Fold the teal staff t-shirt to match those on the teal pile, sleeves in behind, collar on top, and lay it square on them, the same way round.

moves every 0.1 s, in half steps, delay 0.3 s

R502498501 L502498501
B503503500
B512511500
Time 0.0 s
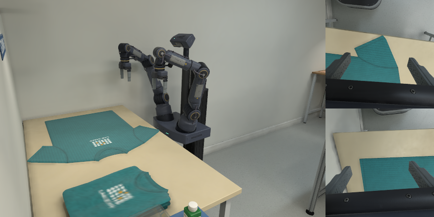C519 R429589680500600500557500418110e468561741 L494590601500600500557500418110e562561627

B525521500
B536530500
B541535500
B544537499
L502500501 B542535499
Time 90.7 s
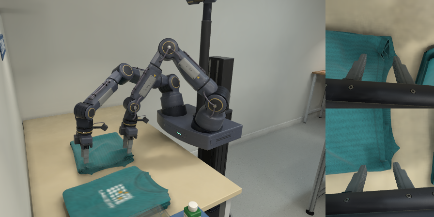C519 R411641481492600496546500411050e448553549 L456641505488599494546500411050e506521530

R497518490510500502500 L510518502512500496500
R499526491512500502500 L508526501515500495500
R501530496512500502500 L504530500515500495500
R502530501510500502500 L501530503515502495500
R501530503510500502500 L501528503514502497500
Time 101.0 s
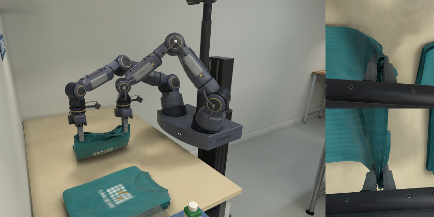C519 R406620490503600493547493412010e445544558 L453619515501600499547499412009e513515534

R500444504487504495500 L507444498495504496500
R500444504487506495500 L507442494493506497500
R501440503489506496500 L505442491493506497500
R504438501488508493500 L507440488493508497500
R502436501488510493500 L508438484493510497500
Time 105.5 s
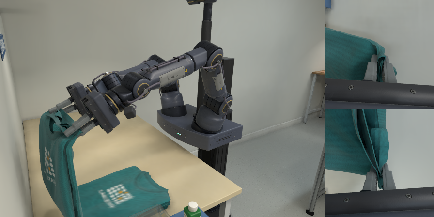C519 R407566427423532445474405481009e492540528 L438566384428547449462412472009e540520464

hold
hold
hold
R500498506 L500496506
R499498508
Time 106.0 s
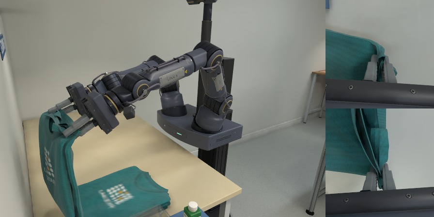C519 R407566427423532445474405481009e492541528 L438566384428547448462412473009e540521463

L500496506
hold
hold
hold
R502506505501502498500 L502506505500500500500
R506514507502500494500 L504514506501500498500
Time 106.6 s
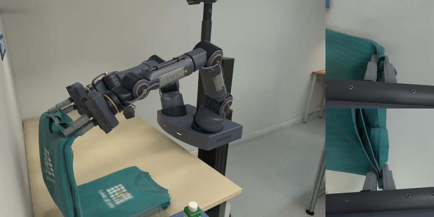C519 R407566428423532445474405481009e492540528 L438566384428547448462412473009e540520463

R507522509502500494500 L508520507503500497500
R510524513502500494500 L509522510504500495500
R516526515505500493500 L516526515504500495500
R521528519505500491500 L521528519502502494500
R529532524505500491500 L530532522503500493500
R537534527505500491500 L537532527505500493500
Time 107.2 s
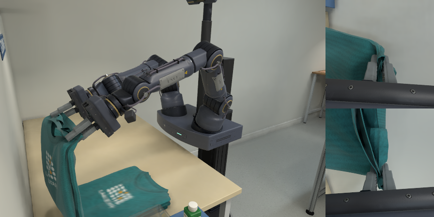C519 R408571429424536446471407479009e493540528 L439570385429550449460413471009e540521463

R543536534505502491500 L543536534505500493500
R545538535505502491500 L545536535505500493500
R548542536506500490500 L546542535505500491500
R546542537508500490500 L547542533505500491500
R548544538509500488500 L548544536505500491500
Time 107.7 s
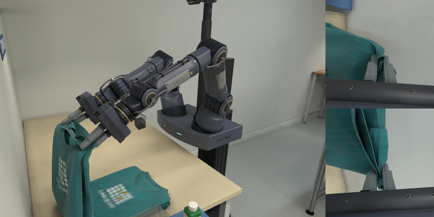C519 R416579434427544448464410474009e499535530 L447579391432555451455417468009e544517465

R548546536509500488500 L548544536505500491500
R546546535507500488500 L548546536505500491500
R546546535507502488500 L546548535506502490500
R546548535509502488500e530498501 L545546535506502490500
R546550535509500488500e530502501 L545546535505500491500
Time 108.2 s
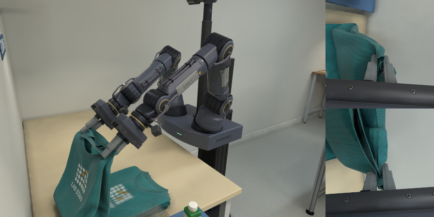C519 R427590442431553451457415469009e508529532 L458589399436562454450421464009e550513467

R545550535509500488500 L545550535505500491500
R543548534507500488500 L545550535506500490500
R543546532507500488500 L543548532506500490500
R543548534509500488500 L543546532506500490500
R542546531509500488500 L542546529505500491500
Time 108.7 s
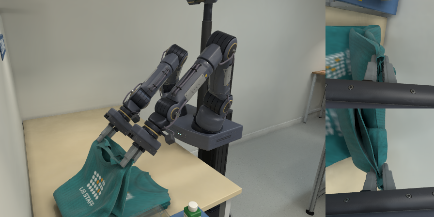C519 R440604451437564456448423463009e516528534 L471604408441569458443428460009e553512468

R538546530509500488500 L540544530505500491500
R538546530507500488500 L538544530507500492500
R536544529507500488500e506504496 L534544528507500492500
R533542526508500490500e507506494 L533542526505500491500
R532540523508500490500 L531540525505500491500
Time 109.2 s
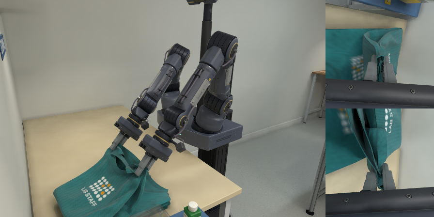C519 R451617459444573461441432457009e519527535 L482616415447576462438435456009e554512468

R530538522506500490500 L529538524505500491500
R527536524505500491500 L528536522505500491500
R526534521505500491500 L524532520505500493500
R524532520505500491500 L525532518505500493500
R519528518505500491500 L521528517503500493500
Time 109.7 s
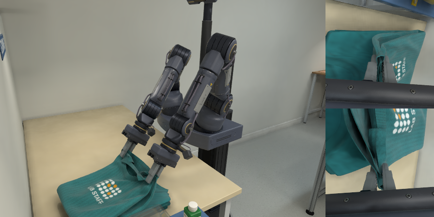C519 R459628464451580466435440453009e520528534 L490628421453582466434442453009e552514466

R519528518505500493500 L519526516502500494500
R516524515505500493500 L518524515504500495500
R515520512504500495500 L516520513
R508510507 L508510507501500496500
R505502504501500498500
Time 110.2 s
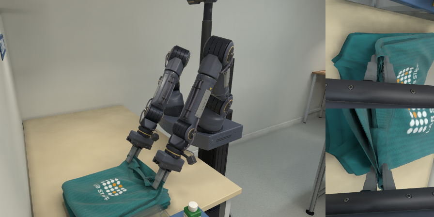C519 R465636469457585469431447451009e519530533 L495636425458585469431448451009e549516464

hold
hold
hold
hold
L503498503
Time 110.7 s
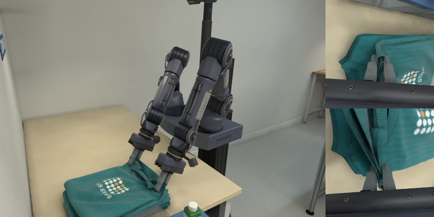C519 R467639470459586471430449450009e518530532 L497639427459587470429450450009e548517463

R501500503 L504500501
hold
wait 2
R501502503505500493540 L501500503504500495540
R503504503510500487540 L501502503509500488540
R499502502514500480540 L499502504514500482540
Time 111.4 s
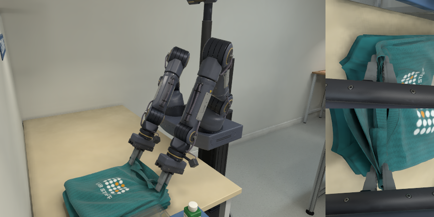C519 R467639470459586471430449450009e518530532 L498639427459587470429450450009e549517463

R499500502515500478540 L499498504516500476540e472500513
R497496501516500476540 L499494502516500476540
R499492502516500476500 L497492501516500476532
R497492501515500478500 L500494500514500480500
R499496502513500484500 L497496501513500484500
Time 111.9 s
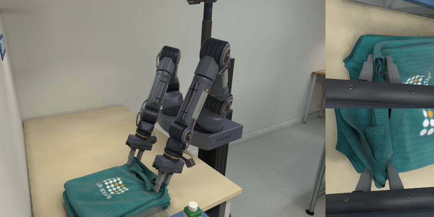C519 R467640470469593479425463446034e506529533 L498640427470593478424463446028e545517464

R499498502510500487500 L499496502510500487500
R502498501506500490500 L501496503506500490500
L501498503
hold
hold
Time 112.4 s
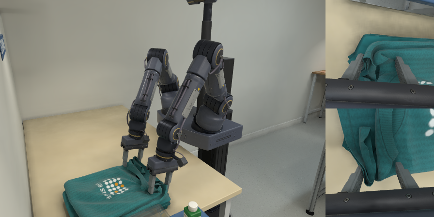C519 R467639469486599491420483442060e493531533 L497639426486599490420483443060e540519465

hold
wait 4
R503496503505500491515 L500496506505500491515e483506504
R504496501510500485528 L498496510510500485528
R503496497514500480500 L493496512514500480500
R505496493514500480532 L491496512514500480532
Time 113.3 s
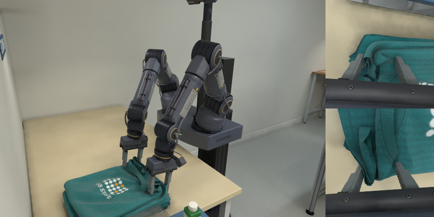C519 R467639469488599492420486442060e491532533 L497639426489599491419486443060e539519465

R504498491511500483500 L491498507514500482500
R501502492510500485500 L491500507510500485500
R500504496509500488500 L493504506509500488500
R501506498506500490500 L496506505505500491500
R502506501 L499508504504500495500
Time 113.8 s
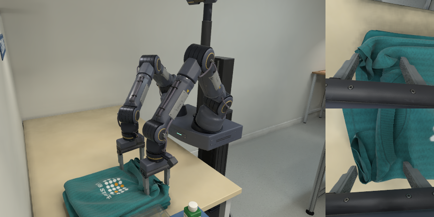C519 R468639468504600503419505442092e484539531 L496638428505600503419505442085e532523465

R501506503 L499506504
hold
hold
L501498503
R501500503
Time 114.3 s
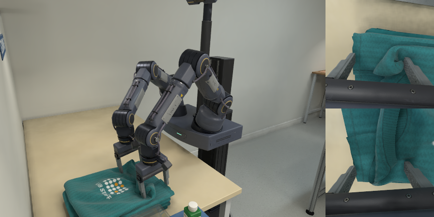C519 R468640467511599508420514442092e481546529 L494640429511599508419514443092e529527464

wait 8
R506496507 L506496507
R513496511 L513496511
R518494515 L518494515
R521496517 L521496517
R523498518 L523498518
R523498518 L525498518
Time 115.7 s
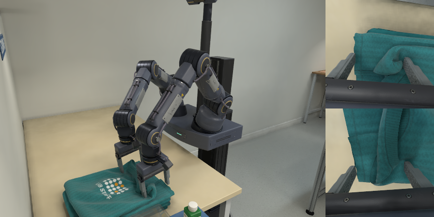C519 R469640467511599508419513442092e481544529 L496640429511599508419513442092e529526464

R524498520 L525498518
R525498518 L525498518
R525498518 L525498518
R523498518 L525498518
R521498517e500490504 L521498517
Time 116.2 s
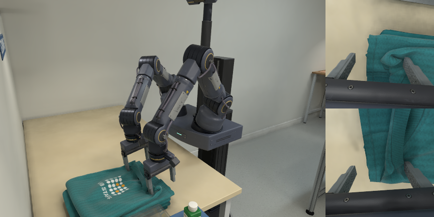C519 R474640471511599508419513442092e484539531 L501640433511599508419513442092e533523465

R518498515 L518498515
R509500510 L510498508
hold
hold
R501498503
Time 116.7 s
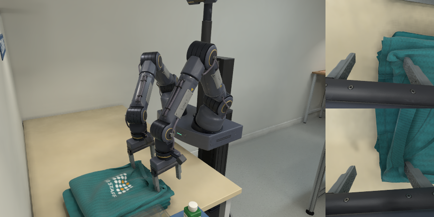C519 R480640475511599508419513442092e486535533 L507640437511599508419513442092e536520466

hold
R499490502 L497492501
R496482499 L496482500
R491470496 L491470496
R488462493500500500478 L488460493500500500478
R475460486 L475458486
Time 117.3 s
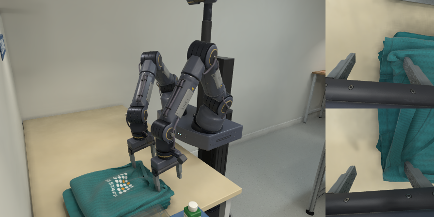C519 R480639475511599508419513442092e486535533 L507639437511599508419514443092e536519467

R462462477500500500460 L462462477500500500460
R448474467503500497460 L448474467501500496460e465522495
R442486460504500495460 L442484462502500494460
R445496464505500493460 L445494466505500493460
R457500473505500493460 L457500473505500491460
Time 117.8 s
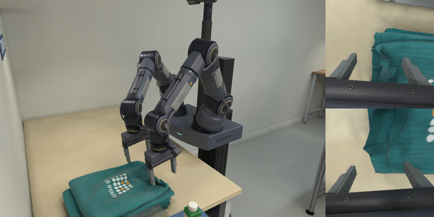C519 R474630471511599508420514442088e484534534 L501630433511599508419514442080e537518468

R475502486502500494460 L476502484504500495461
R491504496 L491504496
R499502504500500500500
hold
R501498503
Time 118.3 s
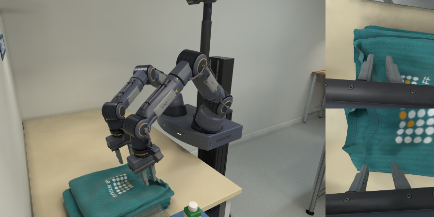C519 R463630463517598512420520443035e478550528 L490629425517598512420521443015e527527465

hold
R501498503
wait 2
R500490506497488501505
R498482510497474503511
R498476512496468505500
